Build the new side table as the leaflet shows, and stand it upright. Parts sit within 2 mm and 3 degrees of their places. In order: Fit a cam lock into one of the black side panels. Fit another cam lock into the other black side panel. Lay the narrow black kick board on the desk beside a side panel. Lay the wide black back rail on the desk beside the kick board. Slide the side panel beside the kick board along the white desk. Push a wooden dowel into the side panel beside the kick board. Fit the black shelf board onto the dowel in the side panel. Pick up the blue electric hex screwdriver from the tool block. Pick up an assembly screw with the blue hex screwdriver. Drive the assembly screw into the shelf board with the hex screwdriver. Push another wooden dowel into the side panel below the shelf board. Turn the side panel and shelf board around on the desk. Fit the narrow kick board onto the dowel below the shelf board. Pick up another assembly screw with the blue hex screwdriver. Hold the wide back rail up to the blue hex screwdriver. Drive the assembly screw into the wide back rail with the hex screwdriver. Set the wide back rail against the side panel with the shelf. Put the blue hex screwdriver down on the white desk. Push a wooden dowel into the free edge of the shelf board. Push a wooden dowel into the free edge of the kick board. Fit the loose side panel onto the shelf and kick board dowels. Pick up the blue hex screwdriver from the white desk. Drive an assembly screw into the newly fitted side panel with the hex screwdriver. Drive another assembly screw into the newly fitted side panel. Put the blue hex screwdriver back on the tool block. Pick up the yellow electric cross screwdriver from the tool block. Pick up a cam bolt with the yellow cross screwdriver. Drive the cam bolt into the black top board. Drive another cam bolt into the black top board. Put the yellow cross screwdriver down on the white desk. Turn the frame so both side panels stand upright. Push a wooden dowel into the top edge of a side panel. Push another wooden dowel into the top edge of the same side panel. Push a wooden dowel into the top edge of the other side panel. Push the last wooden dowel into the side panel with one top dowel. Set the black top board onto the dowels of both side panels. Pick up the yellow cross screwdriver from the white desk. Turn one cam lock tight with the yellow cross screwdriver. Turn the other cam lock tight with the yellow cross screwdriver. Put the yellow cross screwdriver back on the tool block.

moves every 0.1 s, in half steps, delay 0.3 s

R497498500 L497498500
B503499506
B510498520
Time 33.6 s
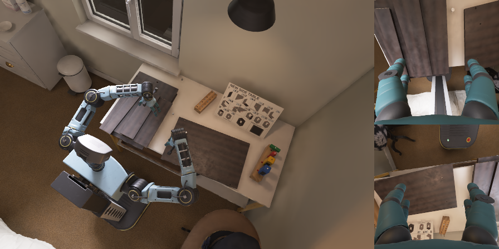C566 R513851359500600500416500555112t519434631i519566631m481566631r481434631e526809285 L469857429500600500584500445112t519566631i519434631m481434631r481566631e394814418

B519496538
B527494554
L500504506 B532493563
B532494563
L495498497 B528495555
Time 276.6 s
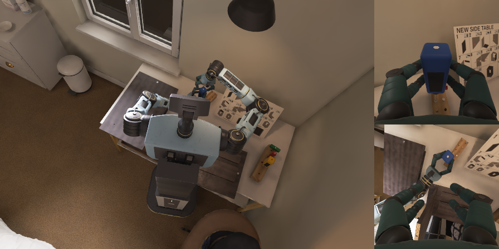C566 R551815448485598515598517487050t518467631i519533631m481533631r481466631e616781393 L558875470575525561563500422034t519524630i519474631m481474631r481524631e468807412

hold
hold
L497500497
L497502497
L499500498
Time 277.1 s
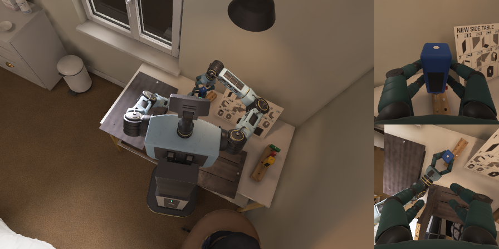C566 R551815448485598515598517487050t518467631i519533631m481533631r481466631e616781393 L558875470575526561563500422034t519524630i519474631m481474631r481524631e468807412

L500498500
hold
L500500500
L499502498
Li499554453r499447458
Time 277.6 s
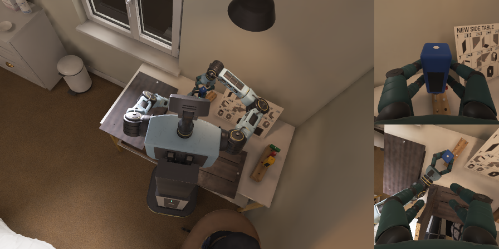C566 R551815447485598515598517487050t518467631i519533631m481533631r481466631e616781393 L558875470575526561563500422034t519524630i519474631m481474631r481524631e468807412

hold
L500502497
L502500499
hold
L499500498
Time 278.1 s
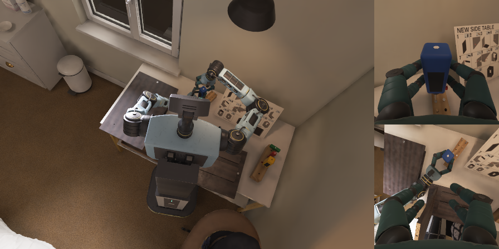C566 R551815447485598515598517487050t518467631i519533631m481533631r481466631e616781393 L558875471575526561563500422034t519524630i519474631m481474631r481524631e468807412

hold
hold
hold
L502498496
L503496495
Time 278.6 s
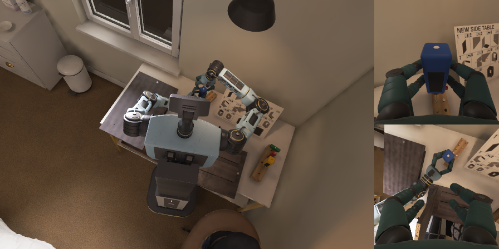C566 R551815447485598515598517487050t518467631i519533631m481533631r481466631e616781393 L559875471575526561563500422034t519524630i519474631m481474631r481524631e469807412

L500496494
L500494494
L498494494
L499496493
L499500496
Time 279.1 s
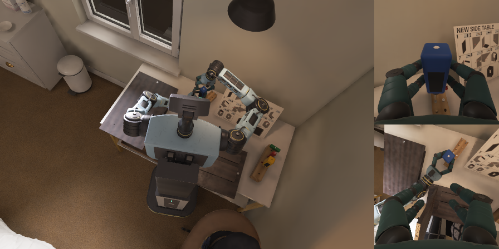C566 R551815448485598515598517487050t518467631i519533631m481533631r481466631e616781393 L559875470575526561563500422034t519524631i519474631m481474631r481524631e469807412

L499502496
L497504497
hold
hold
L499502498
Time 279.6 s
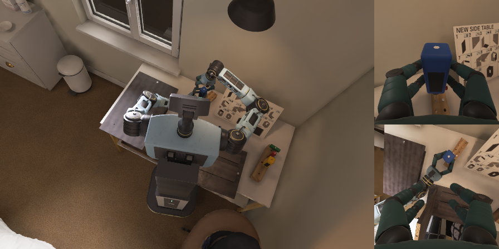C566 R551815448485598515598517487050t518467631i519533631m481533631r481466631e616781393 L559875470575526561563500422034t519524631i519474631m481474631r481524631e468807412

L497500497
L496500495
L495498497
L493496495
hold
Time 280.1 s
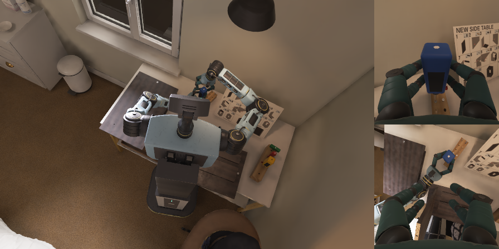C566 R551815447485598515598517487050t518467631i519533631m481533631r481466631e616781393 L559875470575526561563500422034t519524631i519474631m481474631r481524631e469807412

L495494497
L494494500
L494496500
L496500498
L497502497
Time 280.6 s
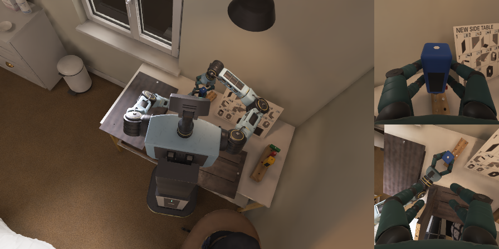C566 R551815448485598515598517487050t518467631i519533631m481533631r481466631e616781393 L558875470575526561563500422034t519525631i519474630m481474631r481524631e467807412

L497504497
L497506497
hold
L497504497
L497502497
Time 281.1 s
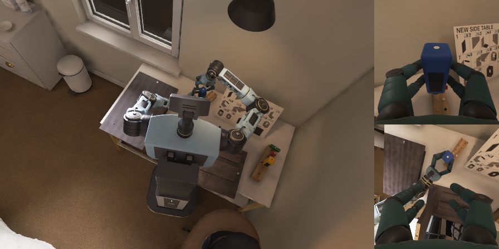C566 R551815447485598515598517487050t518467631i519533631m481533631r481466631e616781393 L558875470575525561563500422034t519525631i519474630m481474631r481524631e468807412

L496500498
L497500500
L498496501i499554454m499554455r499447457
hold
L497496500
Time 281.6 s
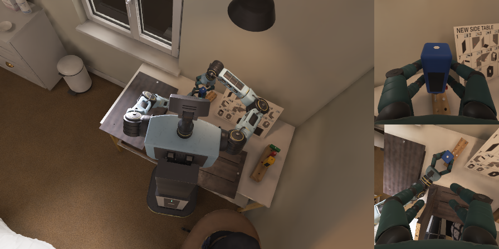C566 R551815447485598515598517487050t518467631i519533631m481533631r481466631e616781393 L558875470575525561563500422034t519525631i519474630m481474631r481524631e468807412

L496494501
hold
L498498501
L499500498
L499504498
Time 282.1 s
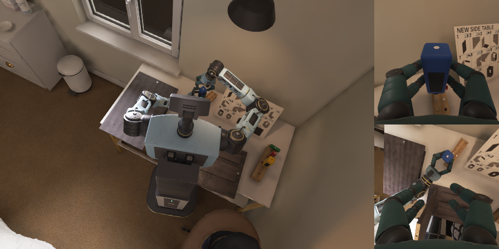C566 R551815448485598515598517487050t518467631i519533631m481533631r481466631e616781393 L558875471575526561563499422034t519524631i519474630m481474631r481524631e467807412

L497504497
hold
L499504496
L499502498
L500500500
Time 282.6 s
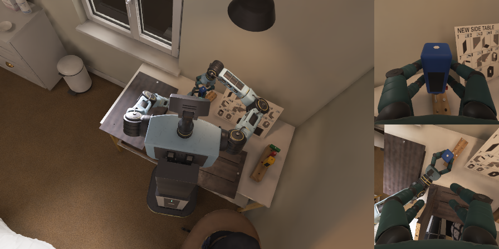C566 R551815447485598515598517487050t518467631i519533631m481533631r481466631e616781393 L558875471575526561563499422034t519525631i519474630m481474631r481524631e468807412

L503500500
L503498500
L503496497
hold
L502494496
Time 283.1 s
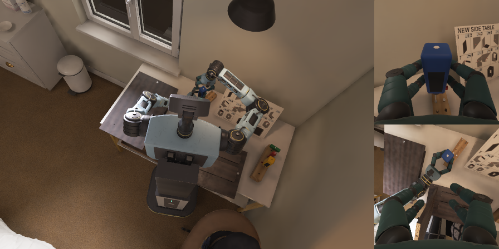C566 R551815447485598515598517487050t518467631i519533631m481533631r481466631e616781393 L558875471575526561563499422034t519525631i519474630m481474630r481524631e468807412

L502494496
L500496494
L500500494
hold
L499504496
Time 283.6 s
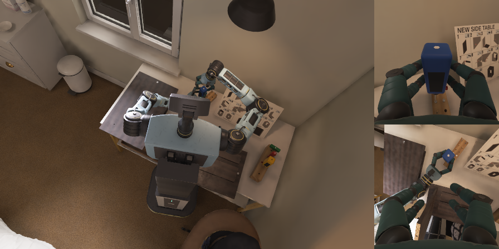C566 R551815448485598515598517487050t518467631i519533631m481533631r481466631e616781393 L559875471575526561563500422034t519525631i519474630m481474630r481524631e468807412

hold
L496504498
hold
L499500498
L500500497
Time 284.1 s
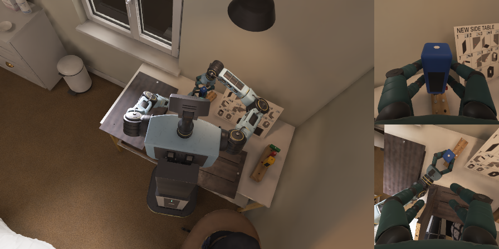C566 R551815447485598515598517487050t518467631i519533631m481533631r481466631e616781393 L559875471575526561563500422034t519525631i519474630m481474630r481524631e469807412

L500498494
L499496493
L499496493
hold
L499494493
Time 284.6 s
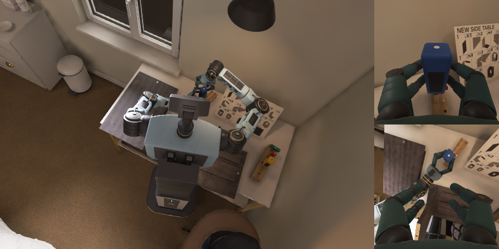C566 R551815448485598515598517487050t518467631i519533631m481533631r481466631e616781393 L559875471575526561563500422034t519525631i519474630m481474630r481524631e469807412

L501494492
L499498493
L499500496
L499502496
L499504496
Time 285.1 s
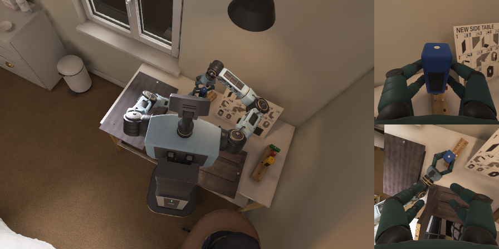C566 R551815448485598515598517487050t518467631i519533631m481533631r481466631e616781393 L559875470575526561563500422034t519525631i519474630m481474630r481524631e468807412

hold
L499502498
L499500498
L496498495
hold
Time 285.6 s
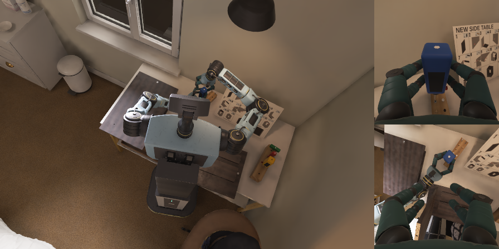C566 R551815447485598515598517487050t518467631i519533631m481533631r481466631e616781393 L559875470575526561563500422034t519525631i519474630m481474630r481524631e469807411

L496496495
L496496495
L495496494
L495494494
L493494495i499554453m499554455r499447456
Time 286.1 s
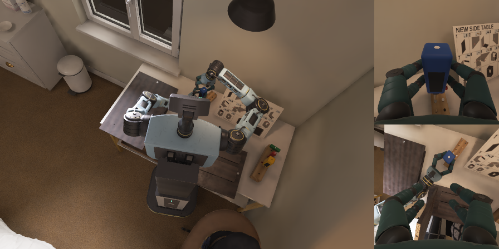C566 R551815448485598515598517487050t518467631i519533631m481533631r481466631e616781393 L559875470575526561563500422034t519525631i519474630m481474630r481524631e468807412

L495496497
L496498498
L497502497
L497504497
L497506497
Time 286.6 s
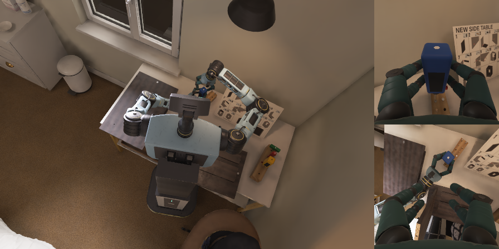C566 R551815448485598515598517487050t518467631i519533631m481533631r481466631e616781393 L558874469575526561563500422034t519525631i519474630m481474630r481524631e467807412

hold
hold
L496502498i499554454m499554456r499447456
L496500498
hold
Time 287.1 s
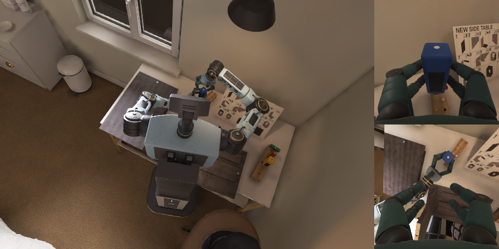C566 R551815447485598515598517487050t518467631i519533631m481533631r481466631e616781393 L558875469575525561563500422034t519525631i519474630m481474630r481524631e468807412

L494498500
L494496500
L493498498
L494496500
hold
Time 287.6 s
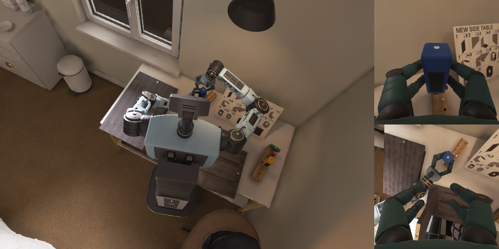C566 R551815448485598515598517487050t518467631i519533631m481533631r481466631e616781393 L558875470575525561563500422034t519525631i519474630m481474631r481524631e467807412

L497496500
L499498498
L499502498
L497504497
hold
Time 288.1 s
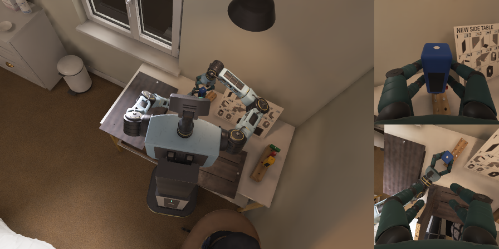C566 R551815448485598515598517487050t518467631i519533631m481533631r481466631e616781393 L558875470575525561563499422034t519525631i519474630m481474631r481525631e467807412

hold
hold
L496502501
L497500503
L496498501
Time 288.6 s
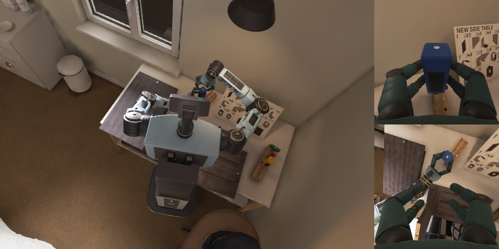C566 R551815447485598515598517487050t518467631i519533631m481533631r481466631e616781393 L558875470575525561563500422034t519525631i519474630m481474630r481525631e467807412

L497496503
L496498501
L497496503
L500494503
L498496501
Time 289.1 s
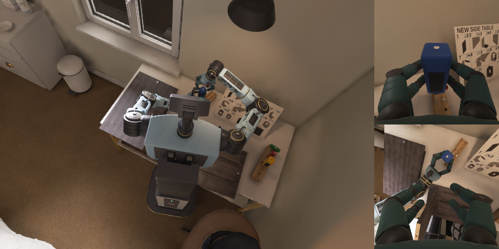C566 R551815448485598515598517487050t518467631i519533631m481533631r481466631e616781393 L558875470575526561563499422034t519525631i519474630m481474630r481525631e467807412

L499498498
L497502497
L497504497
hold
hold
